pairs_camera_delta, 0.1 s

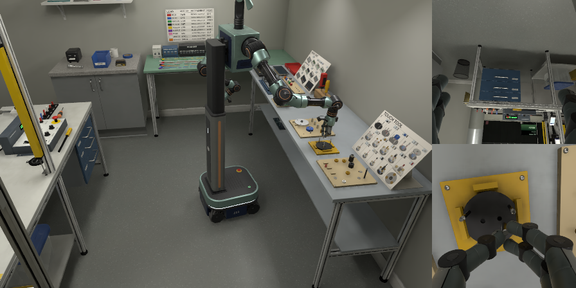R 700 -60 1980, -3 79 61, -5 -61 79, 0, tips 0 -7 146, 12 11 147, -12 6 146. L -15 -325 2580, -75 62 24, 17 53 -83, 126, tips 0 75 145, 12 -74 147, -12 -74 147. Base. Camera 1964, -1 -84 -54

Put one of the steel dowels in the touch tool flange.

R: position x=+4 y=+22 z=+10 rotation rx=-0.5 ry=+0.2 rz=-0.4 thumb thumb_x=+0 thumb_y=+4 thumb_z=-2 index index_x=+0 index_y=-6 index_z=-2 middle middle_x=+0 middle_y=+0 middle_z=+0 | L: position x=+0 y=+0 z=+0 rotation rx=+0.0 ry=+0.0 rz=+0.0 | base forward=+0 left=+0 turn_left=+0.0
